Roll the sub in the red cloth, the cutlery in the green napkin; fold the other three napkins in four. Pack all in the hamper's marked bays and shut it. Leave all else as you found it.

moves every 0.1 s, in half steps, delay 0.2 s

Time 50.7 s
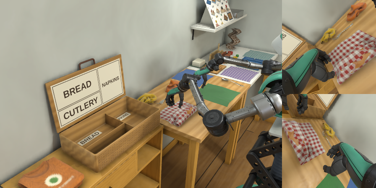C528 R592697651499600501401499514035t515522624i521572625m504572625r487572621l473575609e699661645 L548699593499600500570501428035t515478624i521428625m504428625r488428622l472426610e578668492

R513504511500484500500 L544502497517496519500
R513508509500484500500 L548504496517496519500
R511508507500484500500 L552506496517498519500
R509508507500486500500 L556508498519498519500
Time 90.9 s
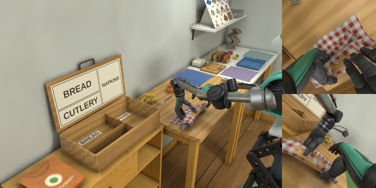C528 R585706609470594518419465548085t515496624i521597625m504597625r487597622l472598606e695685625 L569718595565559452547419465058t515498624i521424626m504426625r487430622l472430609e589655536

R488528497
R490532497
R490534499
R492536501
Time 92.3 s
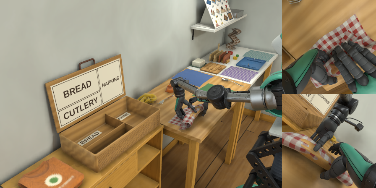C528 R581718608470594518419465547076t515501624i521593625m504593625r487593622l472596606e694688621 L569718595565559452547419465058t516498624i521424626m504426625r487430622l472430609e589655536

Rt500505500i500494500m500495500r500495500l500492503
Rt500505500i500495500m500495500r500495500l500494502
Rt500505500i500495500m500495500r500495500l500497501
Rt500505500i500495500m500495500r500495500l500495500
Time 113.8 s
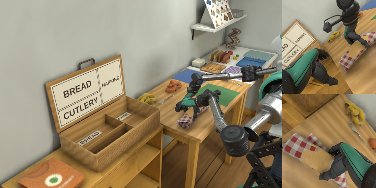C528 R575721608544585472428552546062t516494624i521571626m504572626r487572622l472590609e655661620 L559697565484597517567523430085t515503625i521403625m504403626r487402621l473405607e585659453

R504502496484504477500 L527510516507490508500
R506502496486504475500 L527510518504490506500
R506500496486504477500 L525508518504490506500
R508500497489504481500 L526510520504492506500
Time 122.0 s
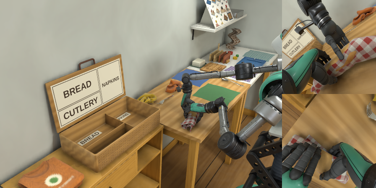C528 R577720606562564455448577537064t515496624i521576626m504574626r487578622l472592608e640649600 L568718590468593520578538450055t516497624i521424626m504428626r488434622l472432609e594686482

R498496506i500520498m500519500r500515499 Lt500490500i500507498m500504499r500501500l500502500
R497498508i500520498m500521499 Lt500490500i500508499l500503500
R495494514502502506500i500519497m500520498r499510498
R499488518507502510500i500519496m500519498
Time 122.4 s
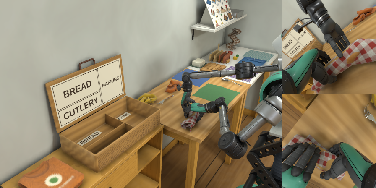C528 R577718606562564456448576538076t515497624i521588627m504589625r488593622l473596607e639647599 L569718589468593520578538450049t515493624i521428625m504430625r488434622l472433609e594686482

R508484523509502511500i500516496m500515498r500502500 Lt500490500i500508499m500505500r500502499l500501500
R510474529509502515500r500498501 Ll500502500
R517460535511502517500i500498501m500497501
R531454544514498523500i500491502m500490502 Lt500489500i500508499m500505499r500501500
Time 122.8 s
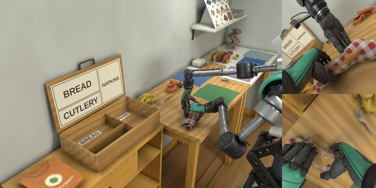C528 R577715611556572459442569543095t515497624i521607623m504608623r487599621l472596606e648654616 L568718590468593520578538450048t515492624i521428626m504431626r488435621l472435609e594686482

R546456549516492527500i500491502m500490501e587508590 Ll500501500
R560460554516488529500e601504587 Li499509498m500506498
R570462555516486529500m500498500e610500578
R570468549516488529500i500499500
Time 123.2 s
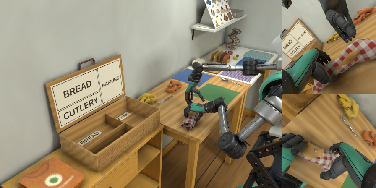C528 R585706621543586471428551547085t515497624i521598625m504598625r487598622l472596606e666655634 L568717590468593520578538450047t515492624i521428626m503431626r487435622l472437609e594685482

R563474539518488529500
R550484526516490525500 L498502500495500492500
R539490517512494523500 L496502500489502481500e485490513
R531494512510498521500 L496502500484502475500
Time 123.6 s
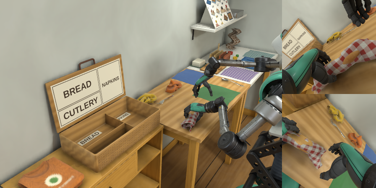C528 R598701630525596486416529546085t515497624i521597625m504597625r487598622l472596606e688656645 L568717590470593519579536450047t515493624i521429626m503432626r488435622l472437609e594685482

R531496508510498521500 L496500500482502473500
R528496504510498521500 L498498500482502475500m501505499
R526496502510498521500 L498498500484502475500
R522498500512498521500 L496498500484500475500r500501500
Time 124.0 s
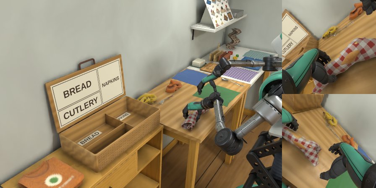C528 R604700632510599495412511546085t515497624i521597625m504597625r487598622l472597606e702656647 L568718589487599508583515446047t515493624i521429626m503432626r488435622l472437609e590683486

R520500497512498521500 L496498502484500475500
R516500493509500519500 L496498504482502475500
R511500491507502518500 L494498502482502473500r500501500
R507502489507502514500 L494500502482502473500
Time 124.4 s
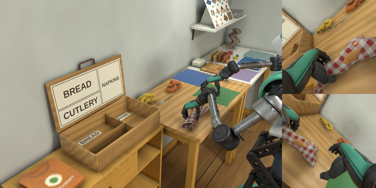C528 R607700632494600503411494545085t515497624i521597625m504597625r487598622l472597606e712655647 L568718589505600496583493445047t515493624i521429626m504432626r488436622l472437609e588681492

R505502486507504514500 L494500502482502475500
R503500484507504514500 L496500504482502475500r500501500
R503500480505504514500 L494500504482502473500
R501500480505504514500 L494502504482502473500
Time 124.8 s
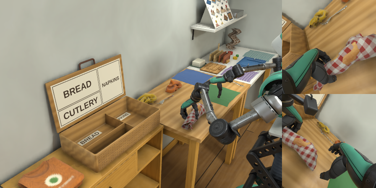C528 R608700629484598509413482546085t515497624i521597625m504597625r487598622l472597606e715657647 L568718589524596483579471446046t515493625i521429626m504433626r488437622l472437609e587679500

R499502480507504514500 L494502502482502475500
R492500475507504512500e488514495 L496502502482502475500r500501500
R486500469505506508500 L494502504482502471500
R477500458502508506500 L494502504480502471500
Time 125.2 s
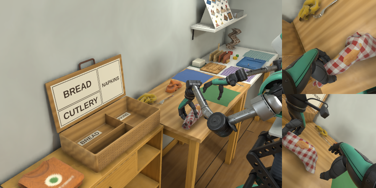C528 R606700624475596514417471548085t515497624i521597625m504597625r487598622l472597606e715660645 L568718590543585469569447451046t515493625i521430626m504433626r488437622l472437609e586675510

R470506450502508504500 L496504502478502472500e494458555
R464506443502508506500 L498504502478502472500
R461504439504508506500 L494504502480500471500r500501500l500501500
R473502454502506504500 L498502502487500481500
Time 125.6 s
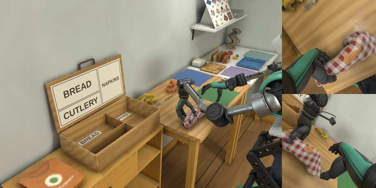C528 R601701616472595517421467551085t515497624i521597625m504597625r487598622l472597606e705668642 L568718590558570457556428459045t515492625i520431626m504433626r488437622l472437609e586667522

hold
Lm500505499r500502499
L500500498500500500500
Lt500489500
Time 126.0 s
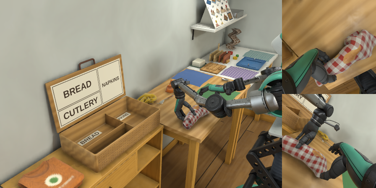C528 R597701610471594519423466553085t515497624i521597625m504597625r487598622l472597606e698672638 L568718590563562453550421463045t515492625i520431626m504433626r487438622l472438609e587663528

R500500498 Lt500488499r500501500
Li500507499
L500498500m500505498l500501500
hold
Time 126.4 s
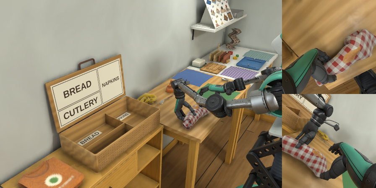C528 R597701610471594519423466553085t515497624i521597625m504597625r487598622l472597606e698672638 L568718590563561453549421464044t515491624i520431626m504433626r487438622l472438609e587663528

Li500508498m500506498
hold
hold
L500500500t500492500i500501500m500499500r500494501l500495501
Lt500499500i501488500m500486500r500484501l499482502
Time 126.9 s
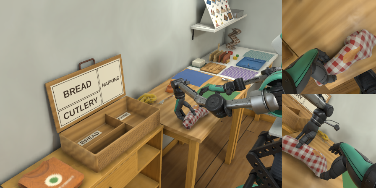C528 R597701610471594519423466553085t515497624i521597625m504597625r487598622l472597606e698672638 L568718590563561453549421464044t515492624i521431626m504434626r487439622l472439609e587663528

L498500502t500506500i500479500m500481500r500478501l499472500
L496500504t500509500i500480499m500484500r500477499l500478498
L496500504t500507500i500489499m500487499r500485499l502489497
L494504502i500492499m500486499r500492499l502495498
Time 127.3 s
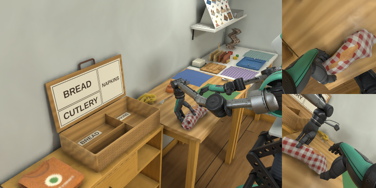C528 R597701610471594519423466553085t515497624i521597625m504597625r487598622l472597606e698672638 L567718590563562453549421463063t515496624i521415626m504419626r487415623l471412610e587662529

L490504505502500502500i500492499m501486499
L488504505504500506500i500491499m501485499
L486504507505500508500m501486499r500498500
L484502507505500508500i501492499m500487499
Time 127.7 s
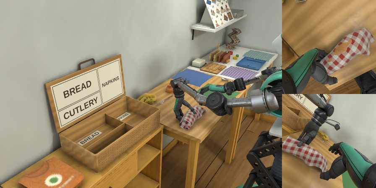C528 R597701610471594519423465553085t515497624i521597625m504597625r487598622l472597606e698672638 L566717591561564454552424462073t515499624i521411625m505411625r487408622l473409608e587662529

L481500509505500508500
L481498509507500508500i501493499m499490499e492492497
L481496509511502511500m499492500r500501500
L480490505513504519500i500497500m500495500
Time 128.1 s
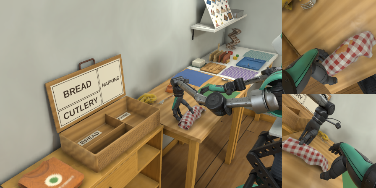C528 R597701610471594519423466553085t515497624i521597625m504597625r487598622l472597606e698672638 L562716594557570457556429458080t515499624i522405625m504403624r487407622l473408608e586661529

L482484503516504523500i499502500m500499500
L482478503518504523500i499505501m500505501
L480476501518504521500m500507501
L478472502518504521500i500503501m500507501
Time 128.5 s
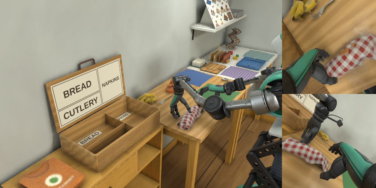C528 R597701610471594519423466553085t515497624i521597625m504597625r487598622l472597606e698672638 L558714595546581464564442450080t515499624i521405625m504401625r487408622l473408608e583664521

L478472500518506521500m500504500
L478472498520508521500i500501500
L478468496520508521500
L475466494520508521500
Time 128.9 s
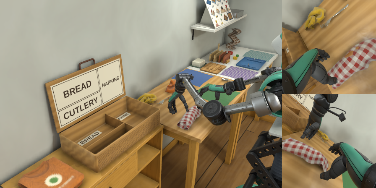C528 R597701610471594519423466553085t515497624i521597625m504597625r487598622l472597606e698672638 L552708595529593475570462439075t515499624i521409626m504408625r487408622l473408608e581665513

L473464490517508519500
L471462488517508519500
L471460486519508519500
L473460486519508519500e488494453
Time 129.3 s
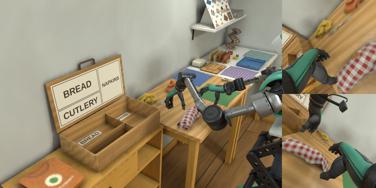C528 R597701610471594519423466553085t515497624i521597625m504597625r487598622l472597606e698672638 L546701594516598485570478432075t515499624i521409626m504408625r487408622l473408608e578666504

L481472489511506513500
hold
L500498500
hold
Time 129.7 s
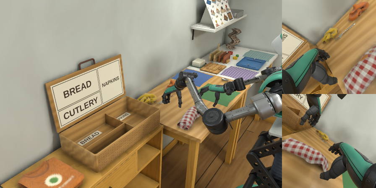C528 R597701609471594519423466553085t515497624i521597625m504597625r487598622l472597606e698672638 L542696592506600493569491428075t515499624i521409626m504408625r487408622l473408608e577665497

hold
B501495500
B502486500
B504474500
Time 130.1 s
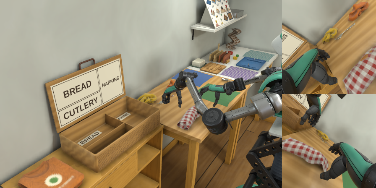C528 R597701610471594519423466553085t515497624i521597625m504597625r487598622l472597606e698672639 L542696593506600493569491428075t515499624i521409626m504408625r487408622l473408608e577665498

B505464500
B507454501
B508446501
B510439501
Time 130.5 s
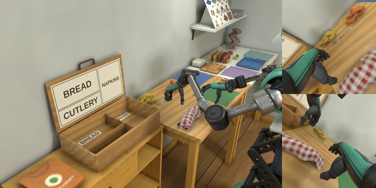C528 R605701625471594519422466553085t515497624i521597625m504597625r487598622l472597606e705672651 L550696608506600493569491428075t515499624i521409626m504408625r487408622l473408608e584665510

B510435501
B510433501
B510433500
B510434500
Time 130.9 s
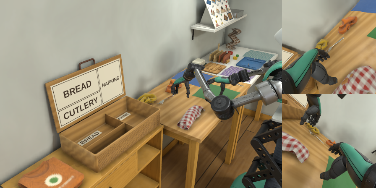C528 R616702646471594519422466553085t515497624i521597625m504597625r487598622l472597606e717672675 L561696629506600493569491428075t515499624i521409626m504408625r487408622l473408608e597665534

B510437501
B509443501
B508451501
L498500496502500500500 B506460500
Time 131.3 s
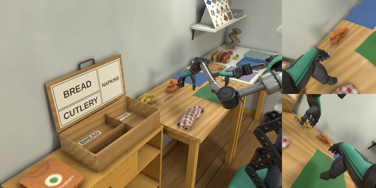C528 R629701670471594519422466553085t515497624i521597625m504597625r487598622l472597606e729672698 L574696652506600493569491428075t515499624i521409626m504408625r487408622l473408608e609665557

B504470500
B503481500
hold
hold
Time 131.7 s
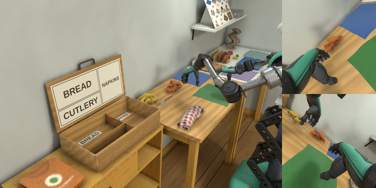C528 R635702681471594518422466553085t515497624i521597625m504597625r487598622l472597606e736672710 L580696664506600493569491428075t515499624i521409626m504408625r487408622l473408608e615665568

hold
R500498498
hold
hold
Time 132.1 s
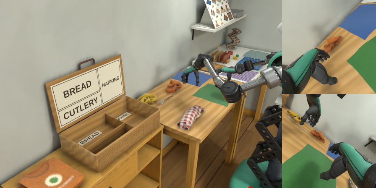C528 R635701681471594519422466553085t515497624i521597625m504597625r487598622l472597606e736672710 L580696663506600494569491428075t515499624i521409626m504408625r487408622l473408608e615665569

hold
hold
hold
hold
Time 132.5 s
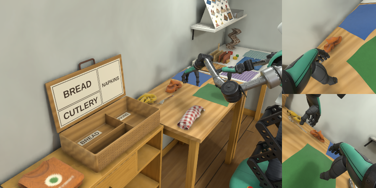C528 R635701681471594519422466553085t515497624i521597625m504597625r487598622l472597606e736672711 L580696664506600494569491428075t515499624i521409626m504408625r487408622l473408608e615665569

R502500504500498500500t500502500i500498500m500499500l500499501 L498500500l499501500
R513504517502486496500t500508500i500492500m500493500r500495500l500494502 L486504499t500494500i500505500m500506500r500506500l499507501
R524508532501472492500t500513500i500487500m500488500r500489500l500489503 L472510496502498502500t500488500i500511500m500512500r500511500l500511501
R531508540501464492500t500514500i500487500m500488500r500489500 L464512495t500488500i500511500m500512500r500511500l500508499
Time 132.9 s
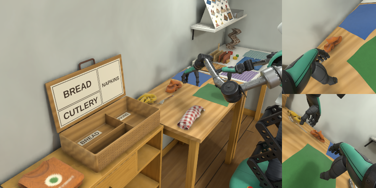C528 R636702683472594518420466550079t515500624i521593625m504595625r487596622l473594607e738670712 L579696664506600494569491428072t515497624i521410626m504410625r487410622l473413610e615665569

R533508542501462492500t500513500i500487500m500488500r500489500l500490501 L462514495502498502500t500489500i500511500m500512500r500512500l500505498
R533508540501462490500t499512500i500488500m500488500r500488500l500488500 L462512497502498502500t500490500m500505500r500505500l499500499
R533508540501464490500i500495500m500489500r500488500 L462514497502498502500t500497500i500505500m500505500r500505500l500504500
R531508542501464492500t500502500i500496500m500495500r500495500l500497500 L462514495502496502500t500497500i500504500m500504500r500504500l500504500
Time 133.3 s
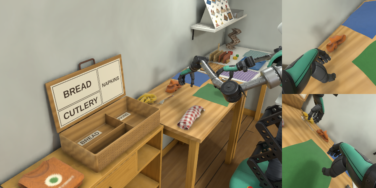C528 R643704691475596511407473523041t515519624i521574625m504576625r487578622l472577609e753659718 L570700663505600495570493429042t515481625i521425626m504424625r487424622l472422609e615665569

R531508542501464492500t500502500m500497500r500496500l500499500 L464514495i500502500m500501500
R531510542503464490500t500501500m499500500 L464512495500498502500t500491498i500505499m500502499
R531510542503464490500t501506499i500497500m500498500 L464512495502498504500t500499500i500502500m500501500
R531510542501464490500t501500500i500500501m500500501 L462514495t500494499i500504499m500503500
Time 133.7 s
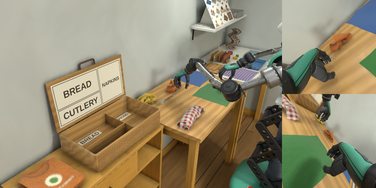C528 R650706700480598507402480498036t515521624i521572625m504572625r487573622l472575609e763649720 L562702662504600496572494430032t515476624i521429625m504428625r487428622l473426609e615664571

R531508542501464490500t500504500i500498500m500499500 L462514495502498502500t500502500i500498500m500500501
R529508542501464492500t499498501i500501500m500501500 L462512497502496502500t500502500
R529510544503464492500 L462512497m500499500
R531510542503464490500t500498500 L462514495500498504500
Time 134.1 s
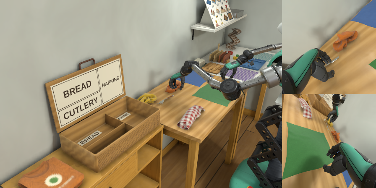C528 R656708707484599503404485476032t515524624i521571625m504572625r487573622l472575609e767643720 L555705661503600498573496431033t515477624i521429625m504429626r487428622l473426609e615663573

R531508540501464490500 L464514497502498504500
R531508538501464490500m500499500 L464512497
R531510538501464490500 L462512495502498502500
R529510540503462490500 L462512495502496502500
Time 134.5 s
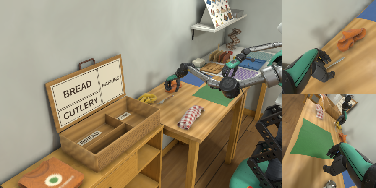C528 R664710717491600500414493449035t515522624i521572626m504572625r487573622l472575609e767642720 L546708660502600498574498432035t515478624i521428625m504428625r487428622l473426609e615662577

R529510540503462490500 L462514495
R529508540503464490500e474502506 L462512497502498504500
R529510536501466490500e474500506 L466512497
R520506523502478494500 L478506498500498502500
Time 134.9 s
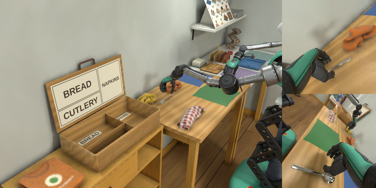C528 R670712725498600500431498428034t515522624i521572626m504572625r487573622l472575609e763644721 L538711660501600500575499434035t515478624i521428625m504428625r487428622l473426609e615659583

hold
hold
R500498500 L500500498
hold
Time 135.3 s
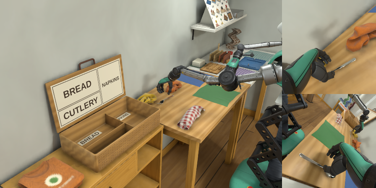C528 R672712727499600500436500423034t515522624i521572626m504572625r487573622l472575609e760644721 L536712659500600500575499434035t515478624i521428625m504428625r487428622l473426609e615657586

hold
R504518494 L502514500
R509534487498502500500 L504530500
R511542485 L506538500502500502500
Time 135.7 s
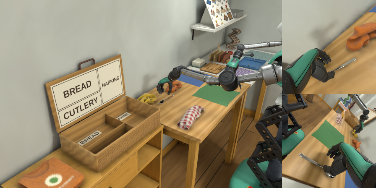C528 R673715726500600500435500424034t515522624i521572626m504572625r487573622l472575609e760644721 L536714659500600500575500434035t515478624i521428625m504428625r487428622l473426609e615657586

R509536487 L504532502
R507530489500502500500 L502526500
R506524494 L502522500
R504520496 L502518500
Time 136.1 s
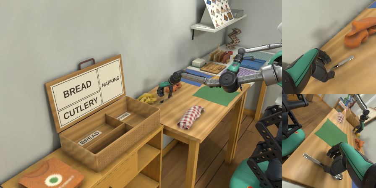C528 R674721724500600499435499424034t515522624i521572626m504572625r487573622l472575609e761646721 L537720659499600501575501434035t515478624i521428625m504428625r487428622l473426609e617659587

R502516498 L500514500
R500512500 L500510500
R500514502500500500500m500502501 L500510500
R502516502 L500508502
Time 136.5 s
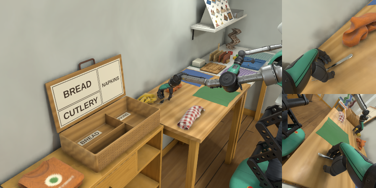C528 R674724723499600499434499425034t515522624i521572626m504570624r487572622l472575609e761647721 L537723659499600501575501434035t515478624i521428625m504428625r487428622l473426609e618660588

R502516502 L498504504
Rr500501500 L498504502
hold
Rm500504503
